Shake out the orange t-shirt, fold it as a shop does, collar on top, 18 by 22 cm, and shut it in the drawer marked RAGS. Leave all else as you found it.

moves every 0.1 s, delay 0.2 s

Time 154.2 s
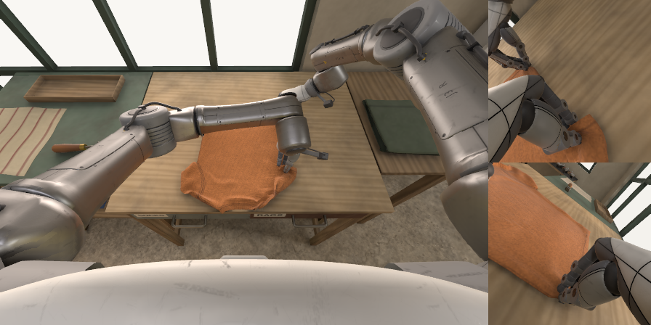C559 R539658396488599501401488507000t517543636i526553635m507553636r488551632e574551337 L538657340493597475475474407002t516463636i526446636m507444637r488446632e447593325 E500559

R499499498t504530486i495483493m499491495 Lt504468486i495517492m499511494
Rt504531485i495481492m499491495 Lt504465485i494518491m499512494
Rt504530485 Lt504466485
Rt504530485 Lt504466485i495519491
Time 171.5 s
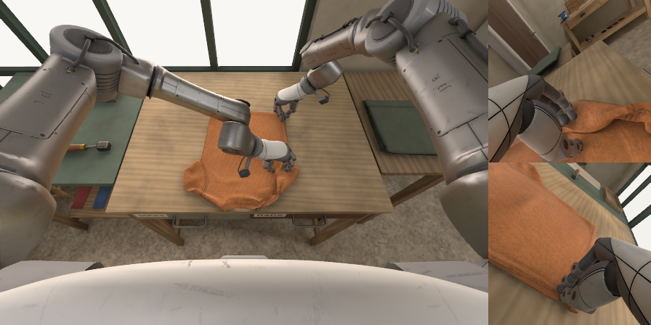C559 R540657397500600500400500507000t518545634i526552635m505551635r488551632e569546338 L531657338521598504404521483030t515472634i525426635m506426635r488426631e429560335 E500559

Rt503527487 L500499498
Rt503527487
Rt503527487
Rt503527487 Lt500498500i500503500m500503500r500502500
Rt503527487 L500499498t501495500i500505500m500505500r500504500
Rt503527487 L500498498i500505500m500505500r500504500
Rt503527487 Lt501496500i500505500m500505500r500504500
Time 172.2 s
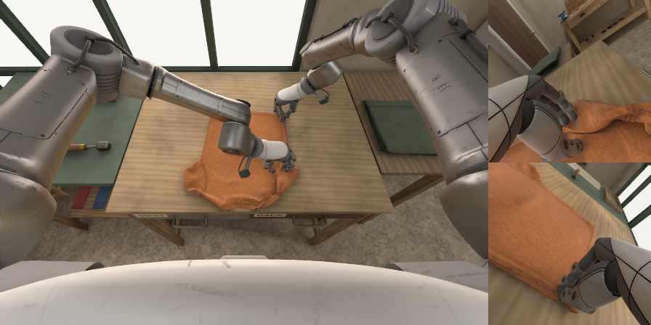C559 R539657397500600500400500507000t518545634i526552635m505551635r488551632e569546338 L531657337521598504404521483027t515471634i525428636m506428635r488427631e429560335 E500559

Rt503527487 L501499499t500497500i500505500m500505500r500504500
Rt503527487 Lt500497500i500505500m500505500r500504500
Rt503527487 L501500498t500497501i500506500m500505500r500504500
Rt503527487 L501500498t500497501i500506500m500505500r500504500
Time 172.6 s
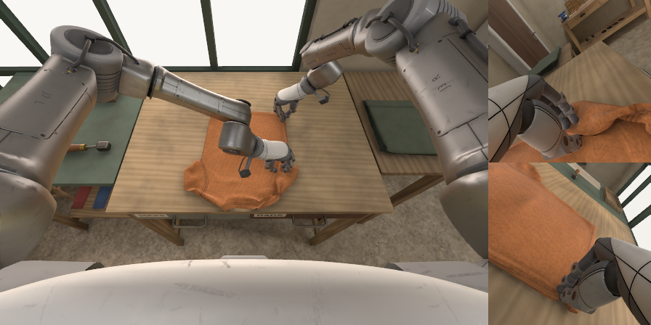C559 R540657397500600500400500507000t518545634i526552635m505551635r488551632e569546338 L532656337521598504404521483015t516466634i525435636m506435635r488433631e429560336 E500559

Rt503527487 Lt501496500i500506500m500505500r500504500
Rt503527487 Lt501494500i500506500m500506500r500504500
Rt503527487 Lt501494500i500507500m500506500r500504500
Rt503527487 Lt501494500i500507499m500506500r500505500
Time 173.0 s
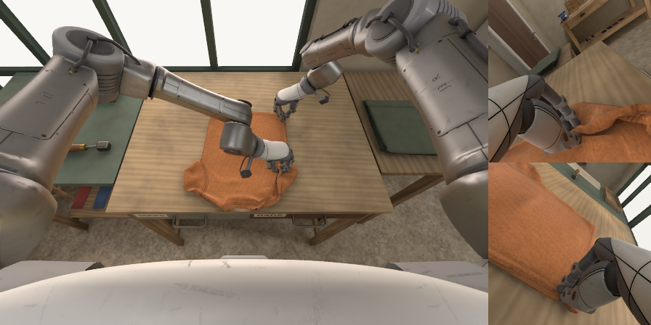C559 R539657397500600500400500507000t518545634i526552635m505551635r488551632e569546338 L532657337521598504404521483003t517461635i525442636m506442636r488439631e429560336 E500559

Rt503527487 Lt501493499m500506499r500505500
Rt503527487 Lt501493499i499502499m500503499r500505500
Rt503527487 Lt502485495i497507497m500505497r500505500
Rt503527487 Lt503474490i496514495m499508495
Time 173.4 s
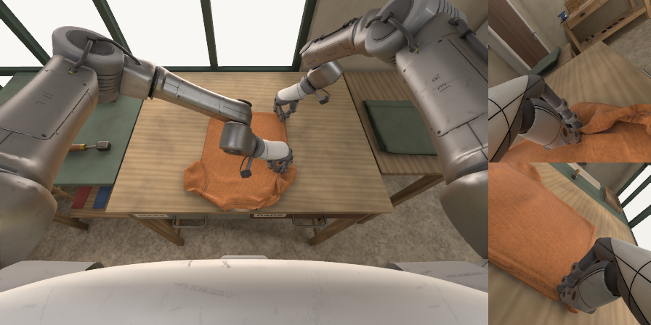C559 R540657397500600500400500507000t518545634i526552635m505551635r488551632e569546338 L532657337521598504404521483000t517460636i526446636m507445637r488444631e429560336 E500559

Rt503527487 Lt504466484i495519492m499512494
Rt503527487 Lt504466484m499511494
Rt503527487 Lt504466484m499511494
Rt503527487 Lt504466484
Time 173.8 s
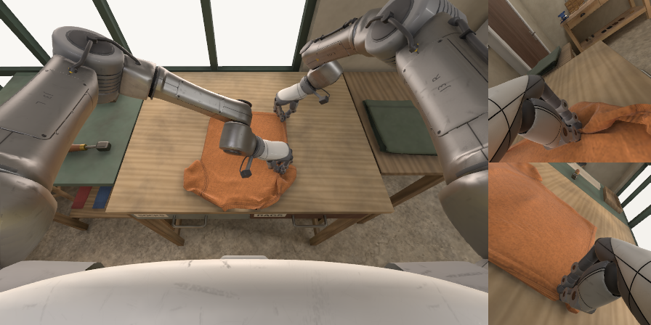C559 R539657397500600500400500507000t518545634i526552635m505551635r488551632e569546338 L532657337521598504404521483000t517458635i525447635m507446636r488448631e429560336 E500559

Rt503527487 Lt504466484i495518491
Rt503527487 Lt504466484
Rt503527487 Lt504466484
Rt503527487 Lt504467484
Rt503527487 L500498498t504467484
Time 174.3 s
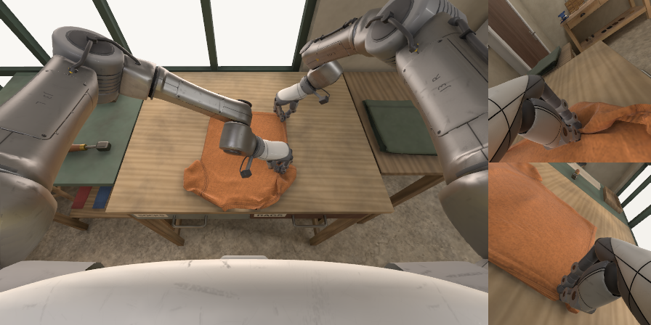C559 R539657397500600500400500507000t518545634i526552635m505551635r488551632e569546338 L532657337521598504404521483000t517457635i526446636m506446636r488448631e429560335 E500559

Rt503527487 L501495498500500501500t504467484
Rt503527487 L501491497500500503500t504467484i494519491
Rt503527487 L502487496500499504500t504467484
Rt503527487 L503485495499498505500t504467485
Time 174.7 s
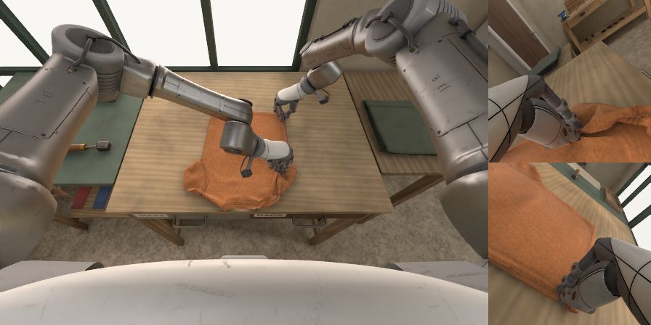C559 R540657397500600500400500507000t518545634i526552635m505551635r488551632e569546338 L532655337519598504403519483000t517457635i526446636m506446636r488448631e431558336 E500559

Rt503527487 L503484495499498505500t504467485i493518492
Rt503527487 L502486496499499505500t504468485
Rt503527487 L501489496t504467485
Rt503527487 L501492497500500502500t504467485
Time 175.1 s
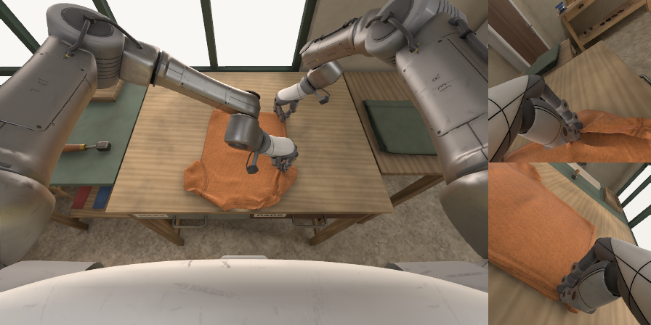C559 R539657397500600500400500507000t518545634i526552635m505551635r488551632e569546338 L533649336512599503403512480000t517457635i527447635m506446636r488448631e434550337 E500559

Rt503527487 Lt504467485
Rt503527487 Lt504467484
Rt503527487 Lt504467484
Rt503527487 Lt504467485
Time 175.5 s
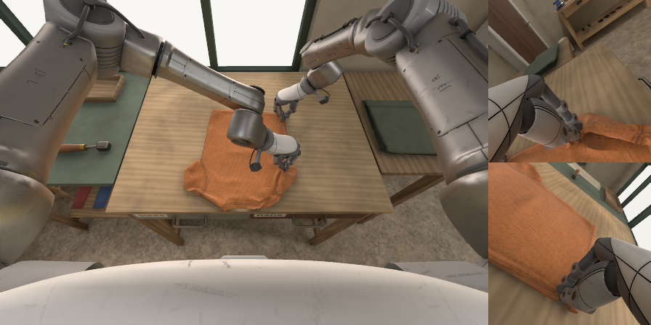C559 R539657397500600500400500507000t518545634i526552635m505551635r488551632e569546338 L534647335510599503403510480000t517457635i527447635m506446636r488448631e436547337 E500559

Rt503527487 L501499497t504467485
Rt503527487 L504498496t504467485
Rt503527487 L509498494500502500500t504467484
Rt503527487 L514497492500503500500t504467484
Rt503527487 L517497491500504500500t504467485
Rt503527487 L517497490500504500500t504467485
